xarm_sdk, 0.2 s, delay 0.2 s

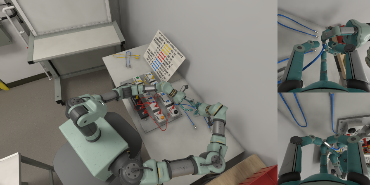R 660 -230 112, 28 42 -86, -53 81 23, 11, tips 0 -12 130, 16 8 131, -10 5 131. L 643 -194 130, 23 -93 -30, 6 -30 95, 28, tips 0 22 146, 19 -11 146, -19 -11 146. Base. Camera 9 -293 1044, 41 40 -82, 71 -71 0
right.set_servo_cartesian([659.9, -229.9, 111.8, 165.4, 26.7, -153.5])
right.set_gripper_position(68)
right.move_thumb(0.0, -12.1, 130.5)
right.move_index(16.0, 7.7, 130.8)
right.move_middle(-10.0, 5.4, 130.8)
left.set_servo_cartesian([643.1, -194.1, 130.0, 107.6, -0.9, 13.6])
left.set_gripper_position(168)
left.move_thumb(0.0, 21.9, 146.2)
left.move_index(18.8, -11.2, 146.4)
left.move_middle(-19.0, -11.4, 146.3)
base.move(0.0, 0.0, 0.0)

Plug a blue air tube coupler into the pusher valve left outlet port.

right.set_servo_cartesian([660.0, -230.3, 111.8, 165.3, 26.7, -153.5])
right.set_gripper_position(2)
right.move_thumb(0.0, -10.4, 129.4)
right.move_index(8.4, 3.3, 125.9)
right.move_middle(-7.6, 5.9, 129.8)
left.set_servo_cartesian([646.6, -211.7, 124.1, 106.1, -1.0, 15.0])
left.set_gripper_position(170)
left.move_thumb(0.0, 22.0, 146.3)
left.move_index(19.1, -11.4, 146.5)
left.move_middle(-18.7, -11.2, 146.1)
base.move(0.0, 0.1, 0.0)
